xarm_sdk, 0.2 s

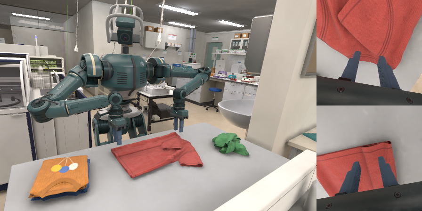R 318 -164 882, 9 2 -100, -100 0 -9, 35. L 344 201 884, 10 0 -99, -99 0 -10, 34. Base. Camera 1056 -455 1292, -79 55 -27, 56 83 6
right.set_servo_cartesian([317.9, -163.6, 881.8, -174.8, 1.4, -90.1])
right.set_gripper_position(268)
left.set_servo_cartesian([344.2, 200.6, 884.0, -174.1, 0.2, -90.0])
left.set_gripper_position(265)
base.move(0.0, 0.0, 0.0)

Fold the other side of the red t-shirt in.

right.set_servo_cartesian([343.6, -162.6, 885.9, -175.8, 1.0, -90.1])
right.set_gripper_position(291)
left.set_servo_cartesian([378.1, 191.5, 890.0, -174.8, 0.1, -90.6])
left.set_gripper_position(289)
base.move(-0.1, 0.0, 0.0)
